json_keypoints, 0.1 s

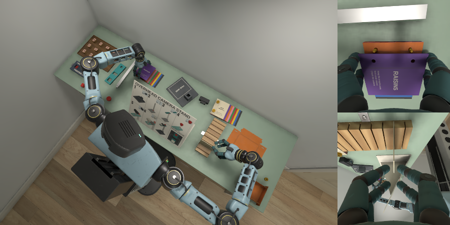R 358 -326 923, -11 70 -70, -99 -11 4, 12, tips 19 -15 131, 19 14 131, -19 14 131, -19 -14 131. L 506 396 795, -2 3 -100, 100 9 -1, 112, tips 19 66 130, 19 -69 129, -19 -69 129, -19 68 129. Base. Camera 96 -219 2009, 22 20 -95, 64 -77 -2
{"right": {"points": [370.8, -409.7, 1007.4, 374.2, -323.7, 922.2, 342.0, -327.3, 923.4], "thumb": [18.7, -14.6, 131.0], "index": [18.6, 14.0, 131.2], "middle": [-18.6, 13.8, 130.7], "ring": [-18.6, -14.5, 130.9]}, "left": {"points": [507.5, 392.8, 915.3, 571.1, 402.1, 794.4, 440.0, 390.0, 796.2], "thumb": [18.8, 66.4, 130.1], "index": [18.6, -68.7, 128.8], "middle": [-18.6, -68.7, 129.4], "ring": [-18.6, 67.8, 129.3]}, "base": [0.0, 0.0, 0.000]}

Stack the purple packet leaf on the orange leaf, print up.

{"right": {"points": [368.8, -403.4, 988.9, 372.2, -317.4, 903.7, 339.9, -321.0, 905.0], "thumb": [18.7, -14.8, 131.1], "index": [18.6, 14.6, 130.4], "middle": [-18.6, 14.2, 130.0], "ring": [-18.6, -15.2, 131.2]}, "left": {"points": [506.7, 398.0, 914.3, 566.7, 406.4, 793.4, 442.8, 395.0, 795.2], "thumb": [18.8, 58.4, 132.8], "index": [18.6, -59.3, 131.9], "middle": [-18.6, -60.9, 132.2], "ring": [-18.6, 63.5, 130.9]}, "base": [-0.2, 0.2, 0.000]}
